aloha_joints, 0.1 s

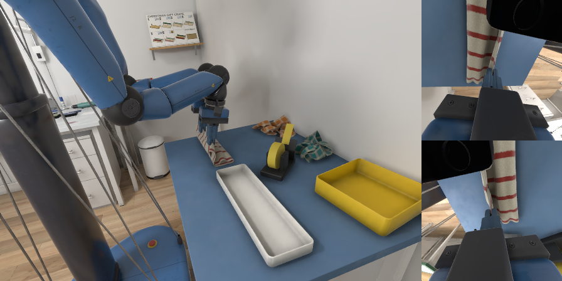R joints -29 13 85 6 -109 -61, 415 -3 70, -20 -1 -98, 98 3 -20, 2. L joints -13 5 96 3 -112 -74, 410 128 69, -20 -1 -98, -98 -3 20, 2. Torso joints 742. Base. Camera 275 -688 397, 18 89 -42, 97 -24 -10
[-0.226, 0.081, 1.670, 0.055, -1.950, -1.297, 0.02, -0.512, 0.224, 1.490, 0.099, -1.895, -1.067, 0.03, 0.742, 0.000, 0.000, 0.000]

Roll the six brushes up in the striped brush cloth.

[-0.212, 0.143, 1.584, 0.065, -1.973, -1.308, 0.02, -0.488, 0.281, 1.401, 0.118, -1.908, -1.088, 0.00, 0.742, 0.000, 0.000, 0.000]
